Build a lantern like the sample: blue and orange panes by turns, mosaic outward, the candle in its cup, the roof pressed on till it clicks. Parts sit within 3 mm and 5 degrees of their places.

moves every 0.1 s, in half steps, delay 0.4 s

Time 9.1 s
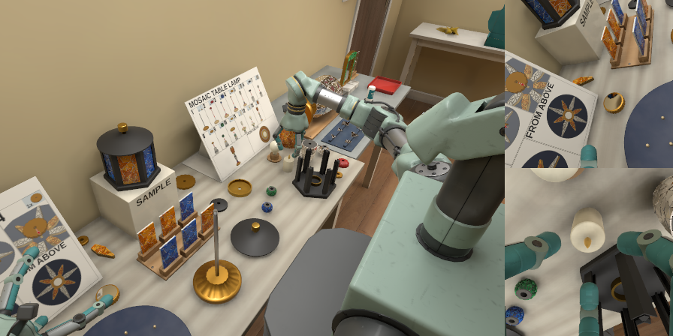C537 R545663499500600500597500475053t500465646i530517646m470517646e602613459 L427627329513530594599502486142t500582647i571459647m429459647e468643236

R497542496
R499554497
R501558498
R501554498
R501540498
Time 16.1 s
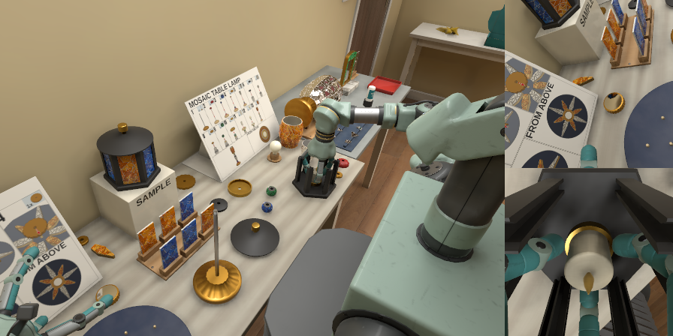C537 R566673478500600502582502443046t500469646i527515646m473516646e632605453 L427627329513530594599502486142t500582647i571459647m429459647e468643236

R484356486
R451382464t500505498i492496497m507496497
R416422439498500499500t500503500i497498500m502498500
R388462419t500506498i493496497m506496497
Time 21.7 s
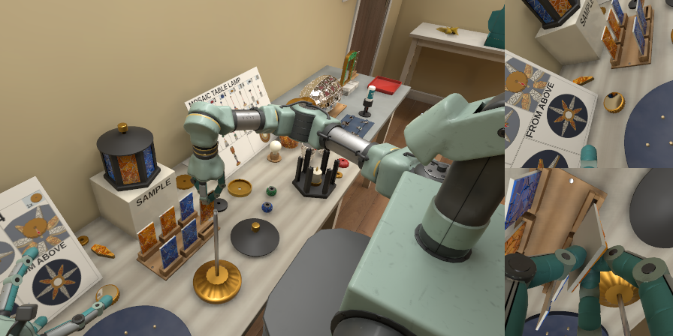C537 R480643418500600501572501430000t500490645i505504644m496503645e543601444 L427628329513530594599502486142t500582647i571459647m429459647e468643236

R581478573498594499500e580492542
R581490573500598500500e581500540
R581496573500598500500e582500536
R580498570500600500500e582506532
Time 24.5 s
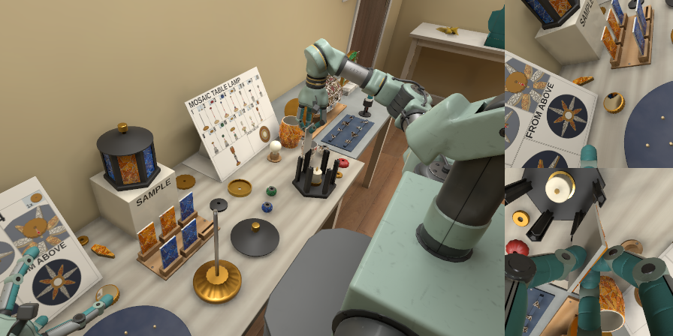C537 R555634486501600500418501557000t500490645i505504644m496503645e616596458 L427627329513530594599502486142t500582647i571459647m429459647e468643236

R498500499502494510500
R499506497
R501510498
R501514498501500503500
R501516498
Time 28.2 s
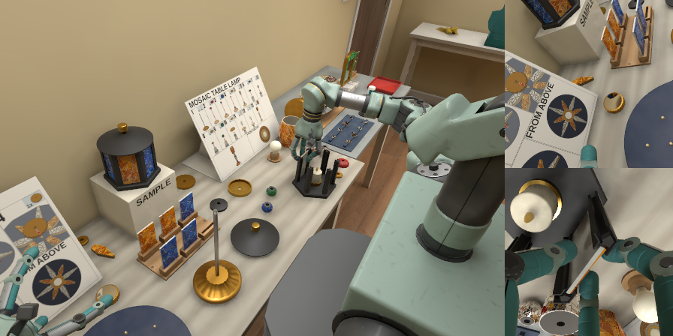C537 R554660486496600502417496555024t500480646i517510646m483510647e621605457 L427627329513530594599502486142t500582647i571459647m429459647e468643236

R411478441502420496500
R407490439502410496500
R412496442504406497500
R416498443503402499500e423486508
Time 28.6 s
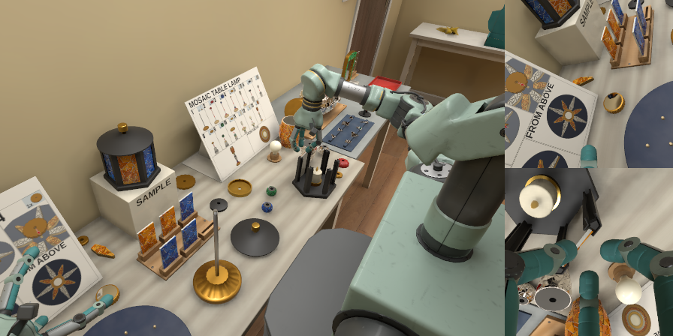C537 R549648483496600502409495541024t500480646i517510646m483510647e615602458 L427627329513530594599502486142t500582647i571459647m429459647e468643236

R420498445503400499500e425484505
R422498446501398498500
R423498448503396499500
R424500449501396498500
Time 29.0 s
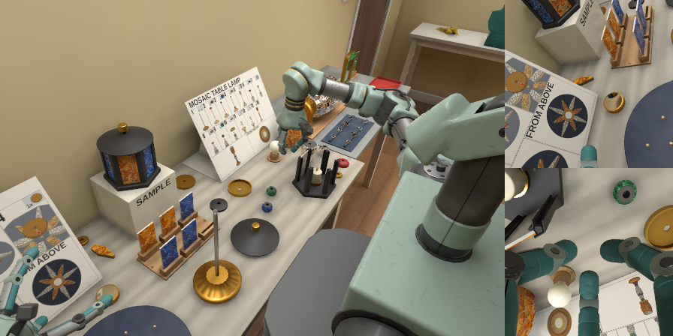C537 R533647473497600501401497486024t500480646i517510646m483510647e603601460 L427627329513530594599502486142t500582647i571459647m429459647e468643236

R425500452503394499500
R428498451503394499500
R428498451503394499500
R426498450501396498500
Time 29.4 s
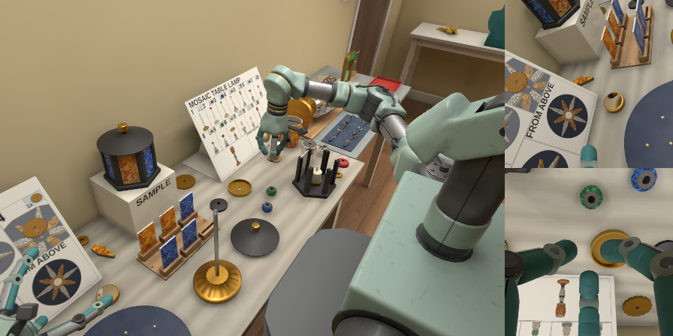C537 R522647465498600501420499441024t500480646i517510646m483510647e591598460 L427627329513530594599502486142t500582647i571459647m429459647e468643236

R424498449501396498500
R423498448501398498500
R423498448501398498500
R421498448501400498500
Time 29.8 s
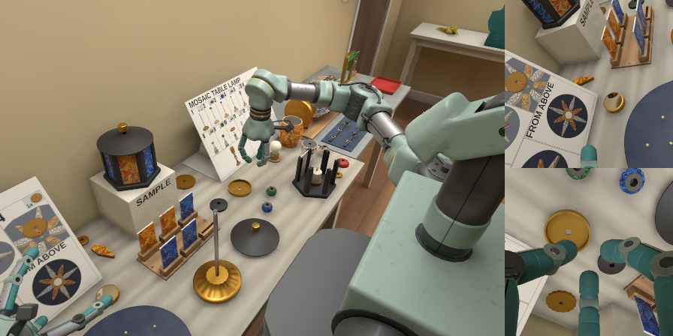C537 R510647458498600501466500406024t500480646i517510646m483510647e579596459 L427627329513530594599502486142t500582647i571459647m429459647e468643236

R416498443500402500500
R412500442500406500500
R404502436500410500500
R399506433500420500500
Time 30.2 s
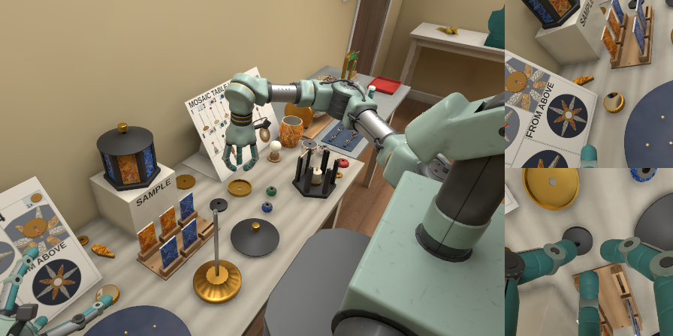C537 R497647450500600500522500402024t500480646i517510646m483510647e566593455 L427628329513530594599502486142t500582647i571459647m429459647e469643236

R394512429500438500500
R395518431500460500500
R414524442
R438526458501492503500
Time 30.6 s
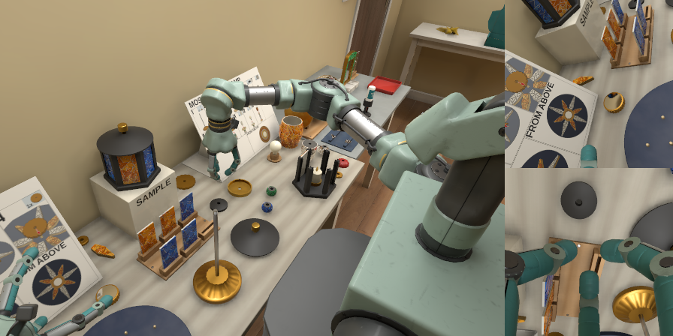C537 R480648439501600500571500430024t500480646i517510646m483510647e550590448 L427627329513530594599502486142t500582647i571459647m429459647e469643236

R469520477
hold
R499502497
hold
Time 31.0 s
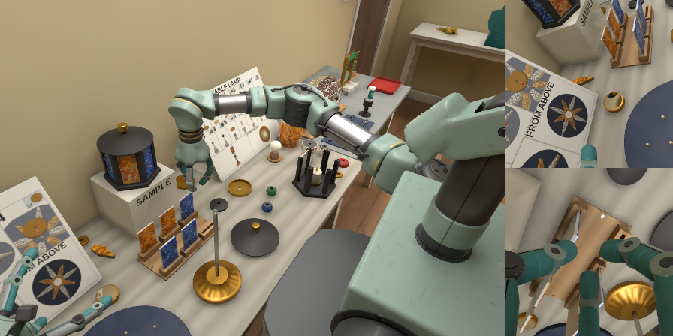C537 R466651430501600500582499443024t500480646i517510646m483510647e535592437 L427628329513530594599502486142t500582647i571459647m429459647e469643236

hold
hold
hold
R504498502
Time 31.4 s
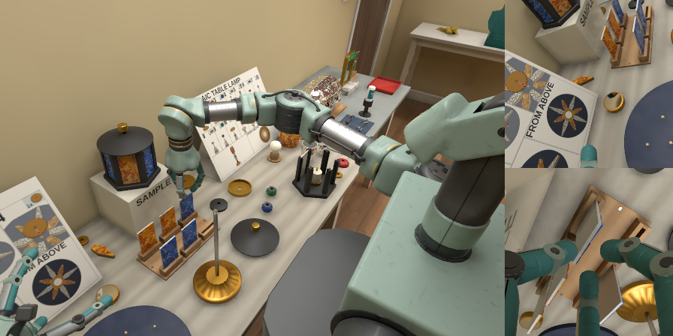C537 R463653428500600500583500444024t500480646i517510646m483510647e533593436 L427627329513530594599502486142t500582647i571459647m429459647e469643236

R505498503
hold
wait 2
R504508500
R506518501
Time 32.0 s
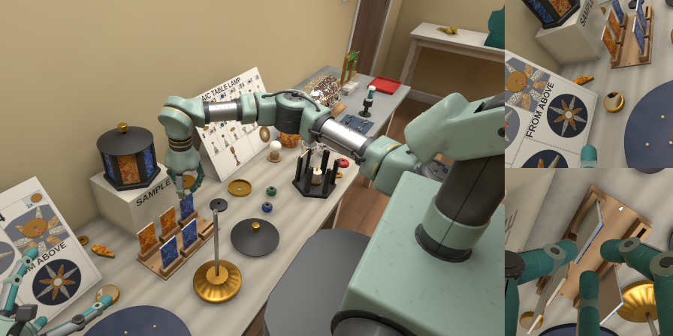C537 R463653428500600500583500444024t500480646i517510646m483510647e533593436 L427628329513530594599502486142t500582647i571459647m429459647e469643236

R505530503
R504538502
R502536501
R503532499t500504500i497498500m504498500
R503522499i496498500m505497500
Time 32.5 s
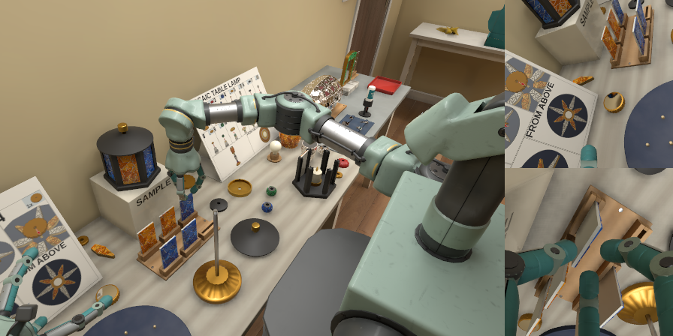C537 R463656428500600500583500444024t500480646i517510646m483510647e534594436 L427628329513530594599502486142t500582647i571459647m429459647e469643236

R504516500t500504500
Rt500505500i496498500m505497500
Ri496498500m505497500
Rt500505500i496498500m505497500
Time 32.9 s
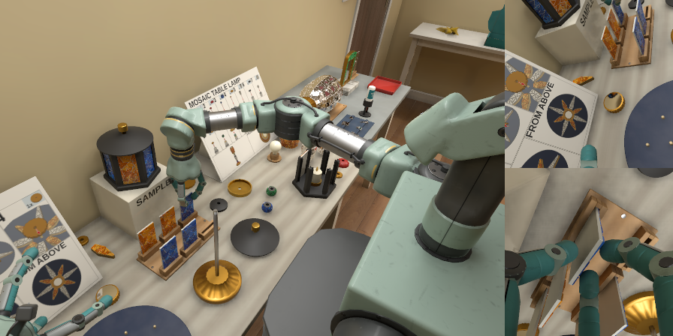C537 R463661428500600500583500444019t500483646i515509646m485509647e533598436 L427628329513530594599502486142t500582647i571459647m429459647e469643236

R502498501t500503500i496498500m505497499
Rt500499500i496497500m501499499
Ri495497500
Ri495496499
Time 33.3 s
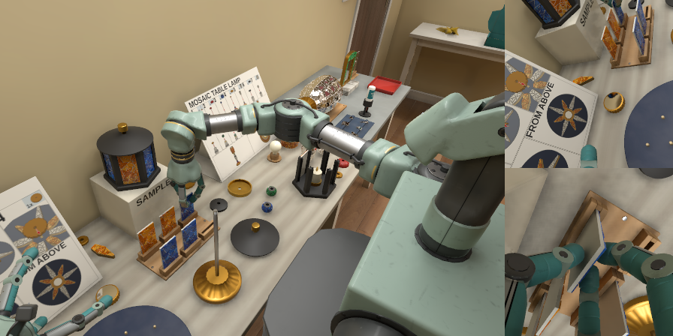C537 R463663428500600500583500444009t500487647i511507647m490506647e534599436 L427628329513530594599502486142t500582647i571459647m429459647e469643236

R504488500t500502499i498498499m501499499
R504472500t500519490i480487484m521487485
R504442500t500533477i464479462m537479464
R503406499t500541464i458475442m542475445
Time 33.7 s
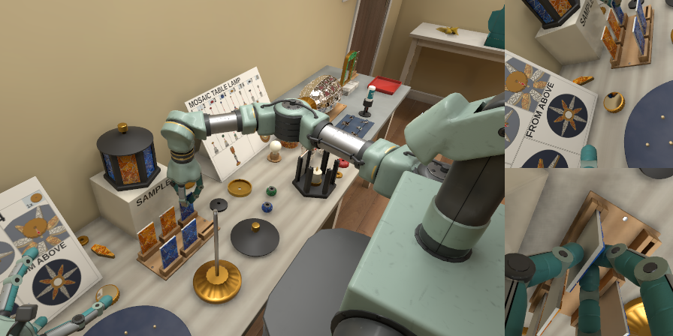C537 R463663428500600500583500444006t500486647i507505647m491505646e533599436 L427628329513530594599502486142t500582647i571459647m429459647e469643236

R507376503t500539466i459476444
R519356507498500499500m540476447
R544364520498504499500i460475445
R578390536498508499500
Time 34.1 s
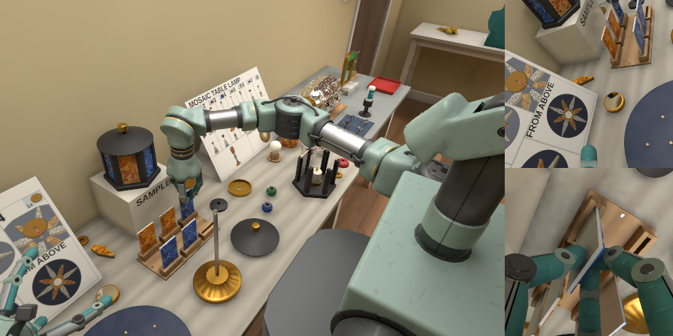C537 R463654428500600500583500444000t500490645i505504645m495504644e534594436 L427628329513530594599502486142t500582647i571459647m429459647e469643236

R607428550500522500500t500537468e589468561
R623462557500540500500
R623484557500558500500
R618494555498570499500
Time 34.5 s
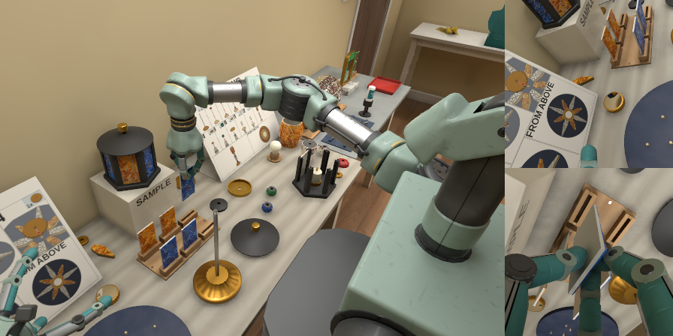C537 R468635431500600500582500443000t500490645i504504645m495504644e539581439 L427628329513530594599502486142t500582647i571459647m429459647e469643236

R611496551498578499500
R605498549498584499500
R602498547500586500500
R600498546500590500500
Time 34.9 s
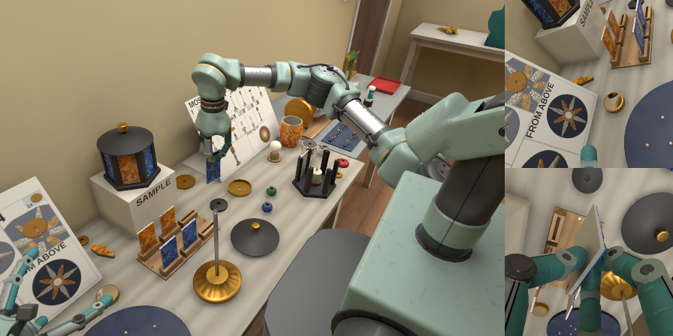C537 R487631440499600500564500423000t500490645i505504645m495504644e557580450 L427627329513530594599502486142t500582647i571459647m429459647e469643236

R598498546500590500500
R598498546498592499500
R598498546498592499500
R598498546499592497500
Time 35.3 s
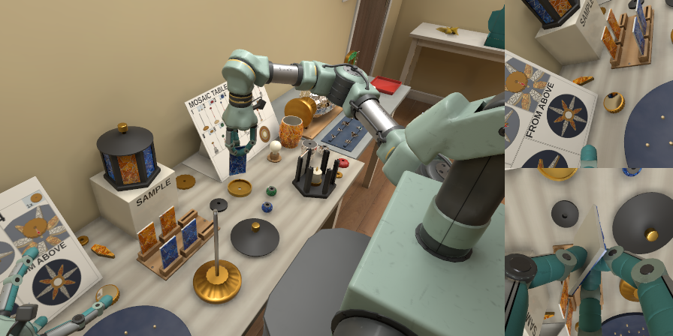C537 R503631448499600500522500402000t500490645i505504645m495504644e573583456 L427627329513530594599502486142t500582647i571459647m429459647e469643236

R598498546501590498500
R600498546501588498500
R602496547500586500500
R607496550500584500500
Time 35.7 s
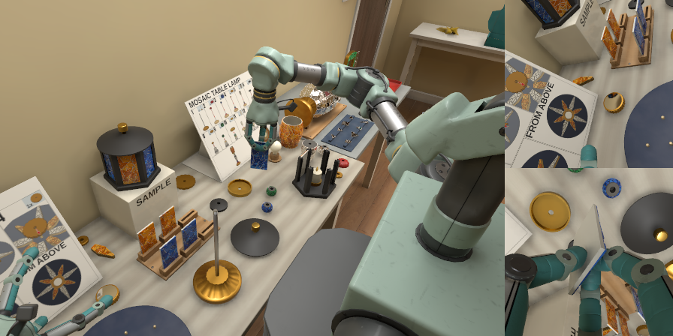C537 R519631455499600500472499404000t500490645i505504645m495504644e588586460 L427627329513530594599502486142t500582647i571459647m429459647e469643236

R610498549500576500500
R611502550500566500500
R599508544500550500500
R575516533500532500500
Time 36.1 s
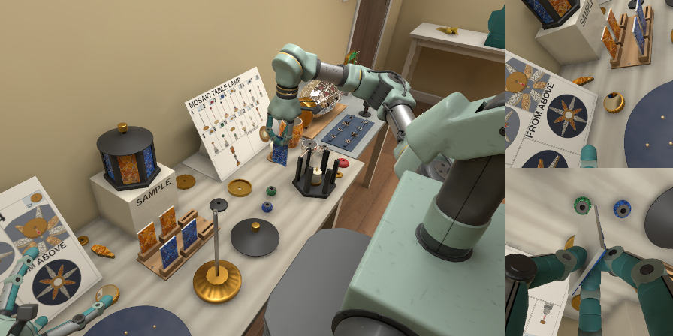C537 R537631464499600500426499433000t500490645i505504645m495504644e603589460 L427627329513530594599502486142t500582647i571459647m429459647e469643236

R548516520501518498500
R524510511
hold
hold
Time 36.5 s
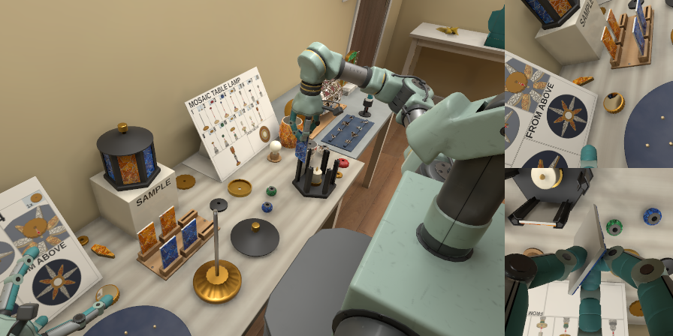C537 R551632470499600500411499454000t500490645i505504645m495504644e618592458 L427627329513530594599502486142t500582647i571459647m429459647e468643236

hold
hold
hold
R502498496
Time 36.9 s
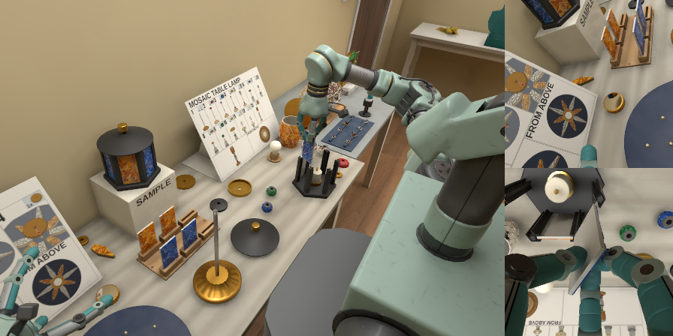C537 R553634472500600500410500457000t500490645i505504645m495504644e620593457 L427627329513530594599502486142t500582647i571459647m429459647e468643236

R500498496
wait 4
R501500498498502504500
R501502498497502507500
R501506498
